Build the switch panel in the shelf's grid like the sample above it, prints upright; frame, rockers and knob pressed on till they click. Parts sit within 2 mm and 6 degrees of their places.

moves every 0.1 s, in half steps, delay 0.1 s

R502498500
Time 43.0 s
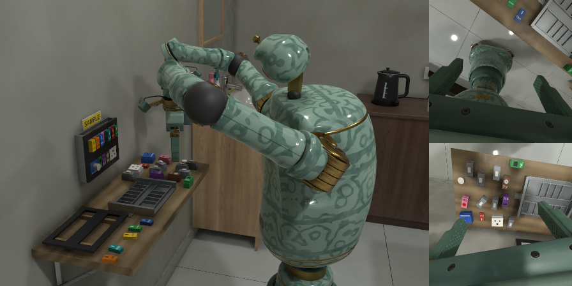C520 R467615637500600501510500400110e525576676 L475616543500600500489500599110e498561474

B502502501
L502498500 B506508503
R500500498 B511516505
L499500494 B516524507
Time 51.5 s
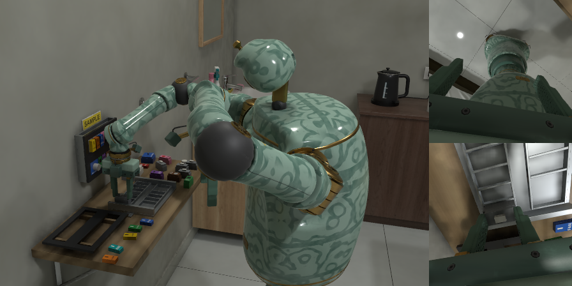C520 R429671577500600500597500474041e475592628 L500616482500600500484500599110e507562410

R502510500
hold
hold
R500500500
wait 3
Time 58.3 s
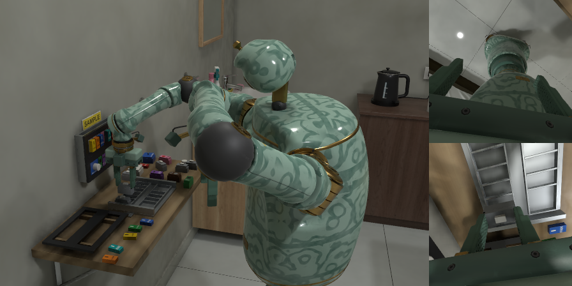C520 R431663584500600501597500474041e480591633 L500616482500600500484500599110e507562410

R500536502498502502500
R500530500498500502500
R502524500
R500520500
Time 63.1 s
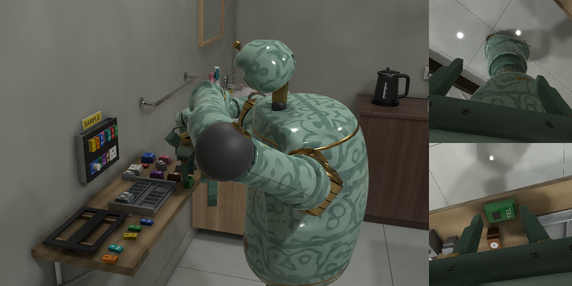C520 R481672622500600500472500404057e543610656 L500616482500600500484500599110e507562410

R502510500
R500506500500500500473
hold
hold
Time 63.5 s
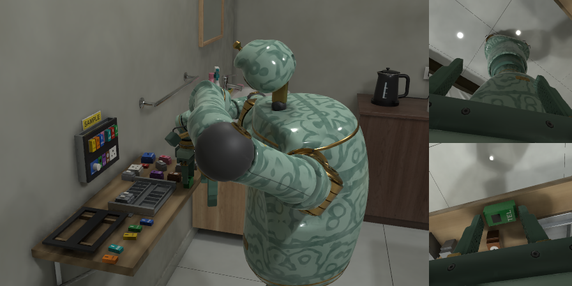C520 R481674622500600500471500404042e543610656 L500616482500600500484500599110e507562410

hold
R502496500
R502484500
R500466498500498500500
R497444494500492500500
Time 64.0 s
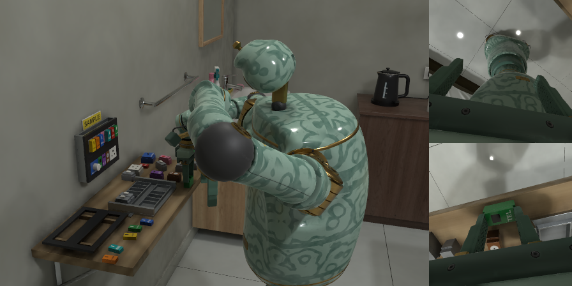C520 R481673622500600500471500404041e543609656 L500616482500600500484500599110e507562410

R490434487500482500500e484494503
R474450468500458500500e452490504
R459474446500432500500e422478505
R446492430500414500500e394466499
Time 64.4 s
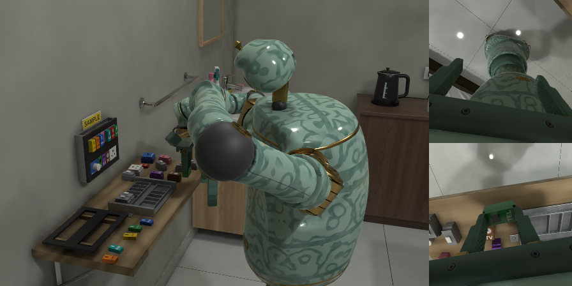C520 R478661619500600500486500401041e539608657 L500616482500600500484500599110e507562410

R439498423500406500500
R434498420500404500500
R434498418498404502500e383458469
R436498419498404502500e392460459
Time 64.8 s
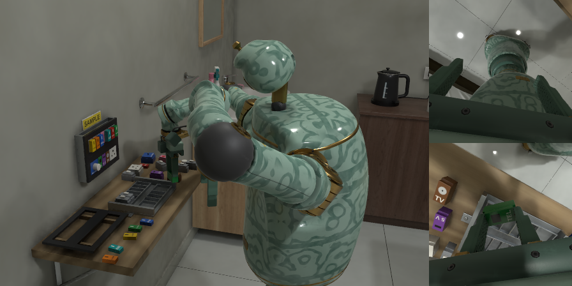C520 R466660603501600501550501414041e514600654 L500616482500600500484500599110e507562410

R441498425498408502500
R454500443498426500500
R469502462498448500500
R487510480498472502500
